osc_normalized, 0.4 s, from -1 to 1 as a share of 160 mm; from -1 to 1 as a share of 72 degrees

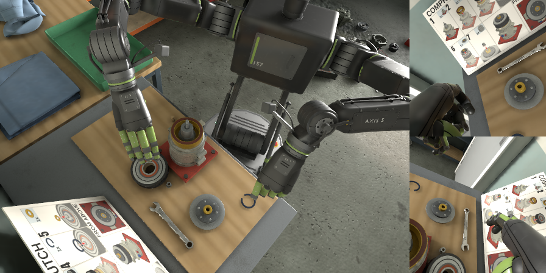R 531 -244 223, -5 -1 -100, 73 69 -4, 96, tips 17 -35 109, 21 130 108, 4 125 112, -12 130 105, -30 122 87. L 523 80 164, 0 0 -100, -97 26 -1, 34, tips 16 -13 110, 15 -80 111, 6 -43 75, -10 -40 66, -22 -39 59. Camera 811 -13 799, -49 -13 -86, -37 93 7

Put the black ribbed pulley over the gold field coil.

[0.009, -0.005, -0.069, 0.010, 0.019, -0.007, -1.00, -0.018, 0.008, 0.003, 0.000, -0.015, 0.009, -0.001, 0.019, -0.011, 0.000, -0.013, 0.007, 0.006, -0.005, 0.009, 0.000, 0.000, 0.000, 0.000, 0.000, 0.000, 0.30, 0.000, 0.000, 0.000, 0.000, 0.000, 0.000, 0.000, 0.000, 0.000, 0.000, 0.000, 0.000, 0.000, 0.000, 0.000]
